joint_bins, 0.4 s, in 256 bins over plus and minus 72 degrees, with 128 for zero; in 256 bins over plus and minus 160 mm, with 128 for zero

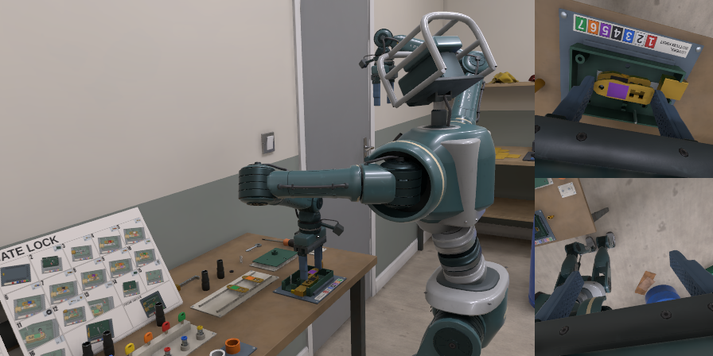R joints 7 139 20 91 -37 109 -163, 311 -358 504, 0 0 -100, 0 -100 0, 110. L joints 93 32 -114 118 80 -69 -92, 355 100 46, 1 0 -100, 0 100 0, 73. Torso joints 440. Base. Camera -287 1182 595, 57 -79 -21, -82 -58 -5

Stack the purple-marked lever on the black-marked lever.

128 128 128 128 128 128 128 255 126 128 127 127 127 129 127 159 128 128 128 128
